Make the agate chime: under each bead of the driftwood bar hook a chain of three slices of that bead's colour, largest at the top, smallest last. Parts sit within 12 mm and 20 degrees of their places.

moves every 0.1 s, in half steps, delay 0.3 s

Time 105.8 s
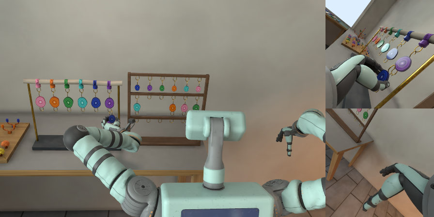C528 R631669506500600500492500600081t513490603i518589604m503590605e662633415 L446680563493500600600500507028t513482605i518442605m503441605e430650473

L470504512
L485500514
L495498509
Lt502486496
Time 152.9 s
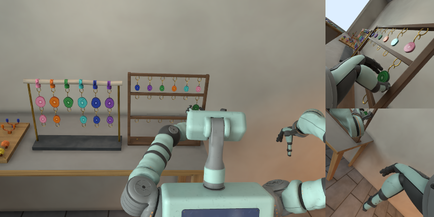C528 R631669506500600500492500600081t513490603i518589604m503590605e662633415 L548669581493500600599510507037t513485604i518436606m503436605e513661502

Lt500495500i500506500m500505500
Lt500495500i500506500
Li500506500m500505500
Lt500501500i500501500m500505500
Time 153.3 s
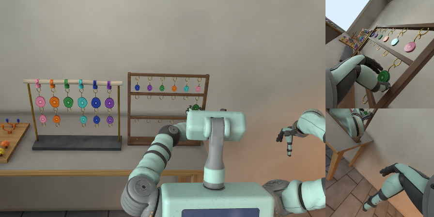C528 R631669506500600500492500600081t513490603i518589604m503590605e662633415 L548669581493500600599510507036t513485604i518437606m503436605e513661502

Lt500499500i500503500m500501500
Lt500493499i500505499
L498490496t500487498i500508498m501501499
L498484496t501484496i499510497m501504498
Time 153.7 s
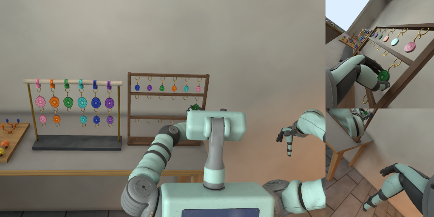C528 R631669506500600500492500600081t513490603i518589604m503590605e662633415 L548669581493500600599510507029t513483605i518441606m503442606e513661502

L496482493
L497484490t502485496i499511497m500506498
L497488486
L498492483
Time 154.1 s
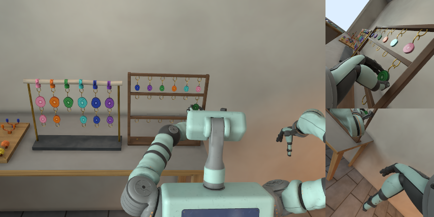C528 R631669506500600500492500600081t513490603i518589604m503590605e662633415 L548668581493500600599510507027t512482605i518443606m504442605e513660502

L498496479
L498498474
L492498470
L483498470e481486503
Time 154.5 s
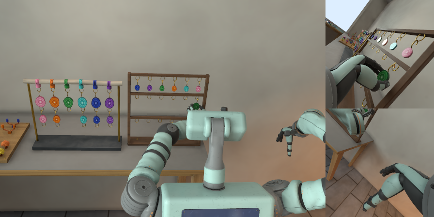C528 R631669506500600500492500600081t513490603i518589604m503590605e662633415 L548666579493500600599510507026t513481604i518443606m503442605e512659502

L466500472e475464499
L447502475501498497500e466448494
L422506478e451440491
L403508483e444432485
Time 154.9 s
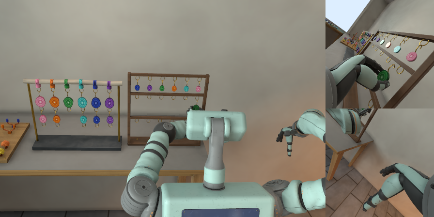C528 R631669506500600500492500600081t513490603i518589604m503590605e662633415 L547666574493500600599510507026t513481604i518443606m503442605e508657503

L393508486498498496500e443436479
L392510489e435460485
L394512492
L394508492501498497500
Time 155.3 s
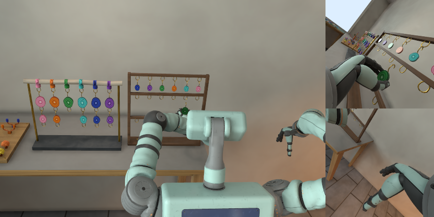C528 R631669506500600500492500600081t513490603i518589604m503590605e662632414 L531668570493499600599509507026t513481604i518443606m503442605e497643501

L395510489500498496500
L395508489
L395508489e405518480
L396510489499500498500
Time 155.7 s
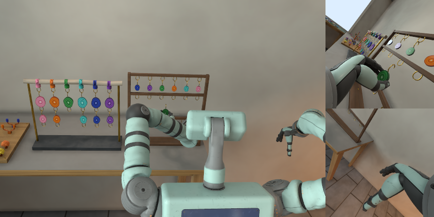C528 R631669506500600500492500600081t513490603i518589604m503590605e662633415 L508671568493500600599507507026t513481604i518443606m503442605e480637498

L395510491501500497500
L395510491
L396510489501498497500
L396510489
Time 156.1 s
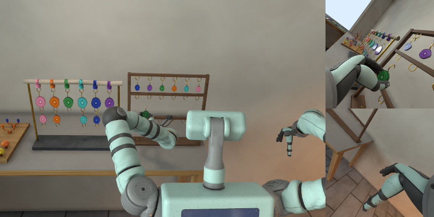C528 R631669506500600500492500600081t513490603i518589604m503590605e662633414 L485674566493500600600506507026t513481604i518443606m503442605e459639492

L397510490e431528451
L397510490501500497500e431534445
L395510491e439532443
L397508490
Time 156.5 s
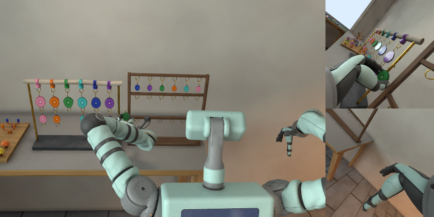C528 R631669506500600500492500600081t513490603i518589604m503590605e662633414 L461676564492500600600504508026t513481604i518443606m503442605e443641482

L398508488499500498500e457522445
L396508489
L396508489501498497500
L399510490
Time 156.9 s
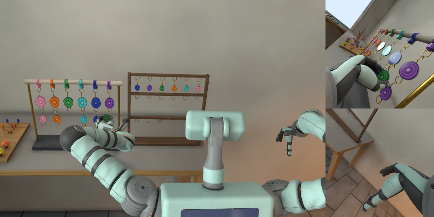C528 R631669506500600500492500600081t513490603i518589604m503590605e662633414 L438679563493500600600503507026t513481604i518443606m503442605e429648469

L403508494
L413506500501500497500
L431506505
L448502508
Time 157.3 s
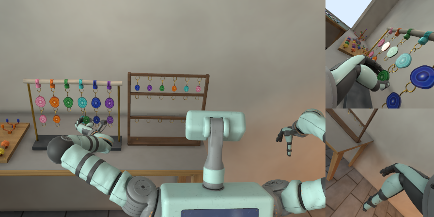C528 R631669506500600500492500600081t513490603i518589604m503590605e662633415 L415682561492500600600501508026t513481604i518443606m503442605e422652458

L469500513
L483498515
L494496510
hold
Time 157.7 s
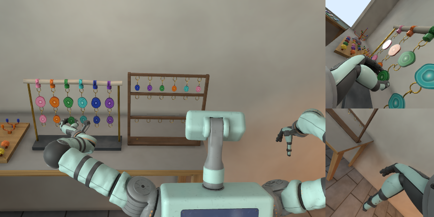C528 R631669506500600500492500600081t513490603i518589604m503590605e662633415 L399684562492500600600500508026t513481604i518443606m503442605e420654456

hold
hold
hold
L504496498
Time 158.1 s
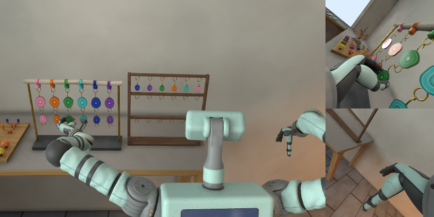C528 R631669506500600500492500600081t513490603i518589604m503590605e662633415 L396684565492500600600500508026t513481604i518443606m503442605e421654458

L504496500
hold
hold
L500496504500502500500
L499498512
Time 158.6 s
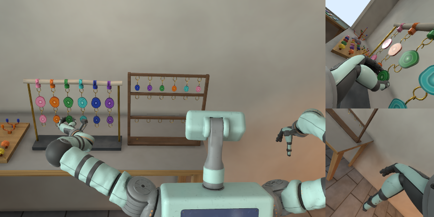C528 R631669506500600500492500600081t513490603i518589604m503590605e662633415 L397684565492500600600500508026t513481604i518443606m503442605e421654458

L498498514
L498496514
L499496512
L502500508
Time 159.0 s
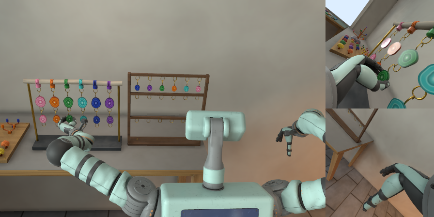C528 R631669506500600500492500600081t513490603i518589604m503590605e662633415 L397684566493500600600500507026t513481604i518443606m503442605e422654460

L502506504
L500510500t500485497i500511497m500504499
L501508497
L501504497
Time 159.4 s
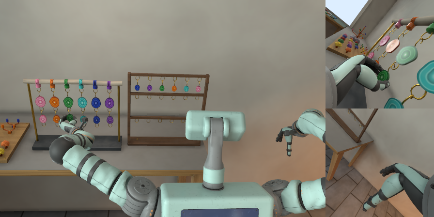C528 R631669506500600500492500600081t513490603i518589604m503590605e662633415 L396685570493500600600500507026t513481604i518443606m503442605e423654463

hold
hold
Lt501489498i499508498m500504499
Lt500496500i500503500m500501500
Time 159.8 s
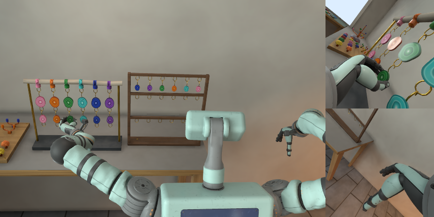C528 R631669506500600500492500600081t513490603i518589604m503590605e662633415 L396687570493500600600500507026t512481605i518443606m503442605e423655464

Lt500501500i500499500m500499500
Lt500501500i500499500m500498500
Lt500501500i500498500m500498500
Lt500502500i500498500m500497500
Lt500504500i500496500m500496500
Lt500503500
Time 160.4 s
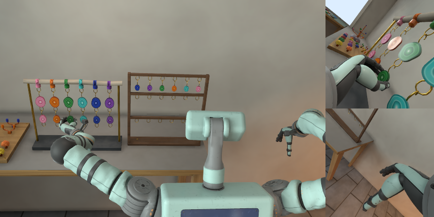C528 R631669506500600500492500600081t513490603i518589604m503590605e662633415 L396687570493500600600500507030t512484605i519441606m503440605e423655464

Lt500501500i500497500
Lt501499500
hold
L502496495i499500500
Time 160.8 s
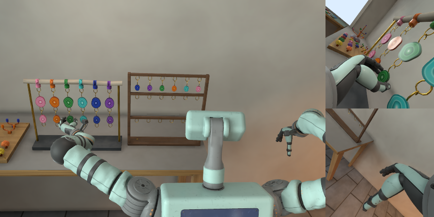C528 R631669506500600500492500600081t513490603i518589604m503590605e662633415 L396687570493500600600500507037t512486605i519437606m503436605e423655464

L501496493
L502496490
L503496487
L502496481
L504496476
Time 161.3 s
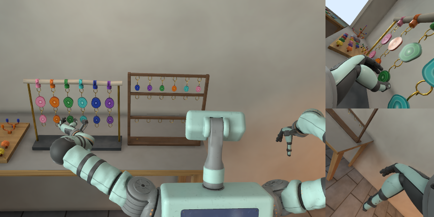C528 R631669506500600500492500600081t513490603i518589604m503590605e662633415 L396687569493500600600500507037t513485605i518436606m503436605e423655463

L509492473
L517488471
L534482474
L553474481
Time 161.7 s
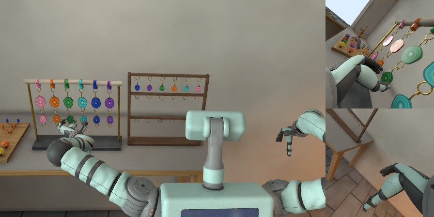C528 R631669506500600500492500600081t513490603i518589604m503590605e662633415 L397687565493500600600500507037t513485605i518436606m503436605e421655460

L572464492
L589456499
L595454502
L594454505
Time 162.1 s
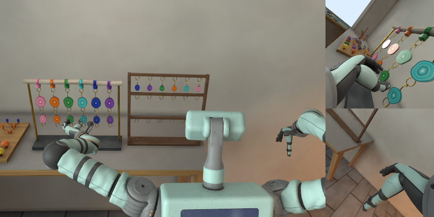C528 R631669506500600500492500600081t513490603i518589604m503590605e662633415 L406683560493500600600500507037t513485605i518436606m503436605e420654455

L592454506
L594454505e527476542
L595452507
L595452507
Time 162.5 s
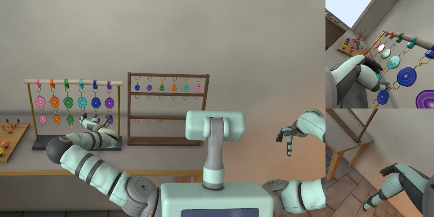C528 R631669506500600500492500600081t513490603i518589604m503590605e662633415 L427674561493500600600500507037t513485605i518436606m503436605e422651458

L594454505
L591454504
L591454504
L592456506e557470548
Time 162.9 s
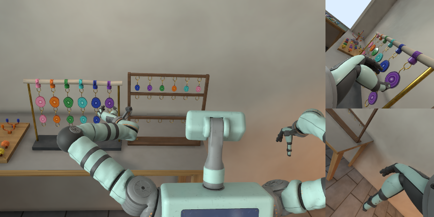C528 R631669506500600500492500600081t513490603i518589604m503590605e662633415 L448664563493500600600500507037t513485605i518436606m503436605e428646467

L594454505
L592454506
L584456508
L575462512
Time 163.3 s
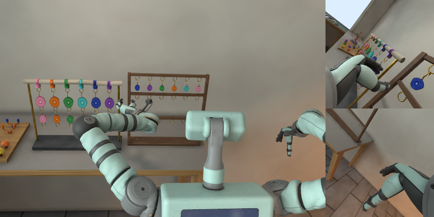C528 R631669506500600500492500600081t513490603i518589604m503590605e662633415 L469655564493500600600500507037t513485605i518436606m503436605e439640478

L559468516
L542476517
L525484519
L510492520
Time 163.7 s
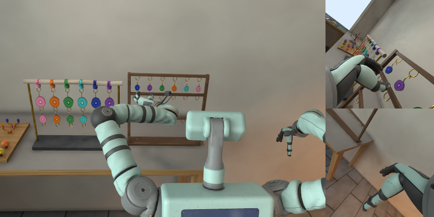C528 R631669506500600500492500600081t513490603i518589604m503590605e662633415 L487646567493500600600500507037t513485605i518436606m503436605e453635486

L501496520
L498496519
L496498515
L497498513
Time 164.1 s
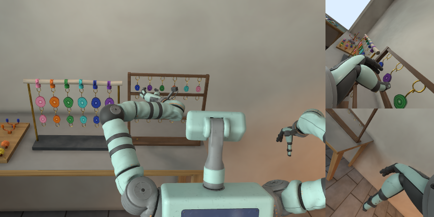C528 R631669506500600500492500600081t513490603i518589604m503590605e662633415 L492644572493500600600500507037t513485605i518436606m503436605e460635490

L497498508
L496496506
hold
hold
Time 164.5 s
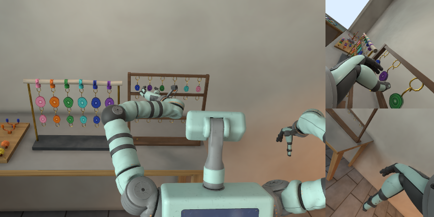C528 R631669506500600500492500600081t513490603i518589604m503590605e662633414 L492644576493500600600500507037t513485605i518436606m503436605e461636491

hold
hold
hold
L496498495
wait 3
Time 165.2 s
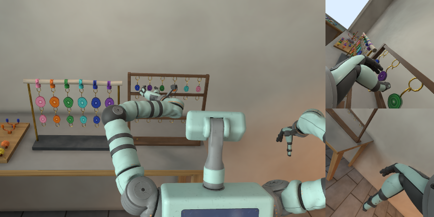C528 R631669506500600500492500600081t513490603i518589604m503590605e662633414 L492643577493500600600500507037t513485605i518436606m503436605e462636492

Lt500494500i500508500m501505500
hold
Lt500494500i500508500m500505500
Lt500494500i500508500m500505500
Lt500495500i500508500m500505500
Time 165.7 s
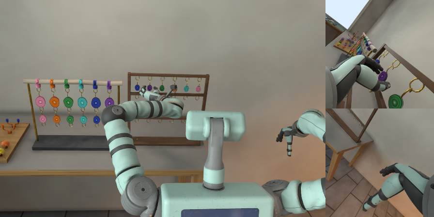C528 R631669506500600500492500600081t513490603i518589604m503590605e662633414 L491644577493500600600500507031t513483605i518440606m503438605e461636492

L499496498t500500499i500503499m500505500
L499490498m500506500
L498484496m500506500
L499482494t500499500m500506500
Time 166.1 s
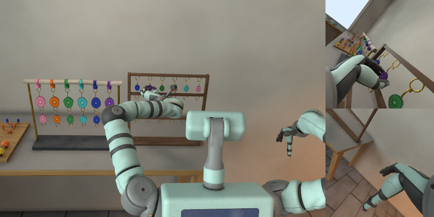C528 R631669506500600500492500600081t513490603i518589604m503590605e662633414 L491644577493500600600500507020t513479605i518447607m504445605e461636492

L499484489t500495499i500504499m500501499
L497488486t501489498i500507498m500501498
L498494483t501484496i500509497m500502497
L501498479i499509497m500504498
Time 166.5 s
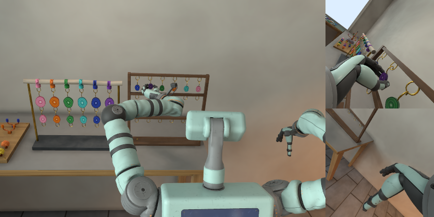C528 R631669506500600500492500600081t513490603i518589604m503590605e662633414 L491641577493500600600500507020t513481605i518448605m503450606e461635491

L501498475
L496502473498500501500i499510497
L490510471
L480524474e480504492
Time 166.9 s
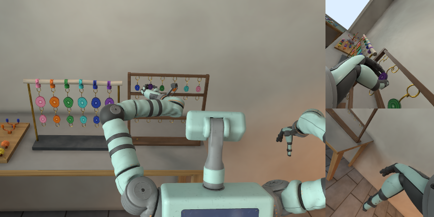C528 R631669506500600500492500600081t513490603i518589604m503590605e662633414 L492640573493500600600500507017t513479604i518449605m503448605e460634490

L467540478e476508492
L454558483
L445572487
L439578490
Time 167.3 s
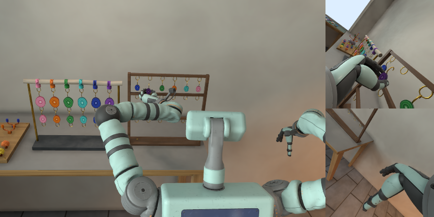C528 R631669506500600500492500600081t513490603i518589604m503590605e662633415 L489645568493501600600501507017t512479604i518449606m503449605e456634488

L438578492
L441576493
L441576493
L441578493
